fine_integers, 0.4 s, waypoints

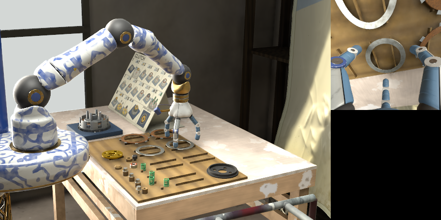R 586 211 44, 0 0 -100, 46 89 0, 119, tips 0 -68 147, 58 34 147, -58 34 147. Base. Camera 144 -1590 708, 20 94 -29, 98 -21 1
58594,21089,4374,7428,30508,43,11926,0,-6820,14693,5848,3353,14677,-5834,3351,14661,0,0,0

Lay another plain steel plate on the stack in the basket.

58575,21024,2237,7421,30496,52,11976,0,-6747,14687,5875,3380,14671,-5865,3358,14656,-9,3,0
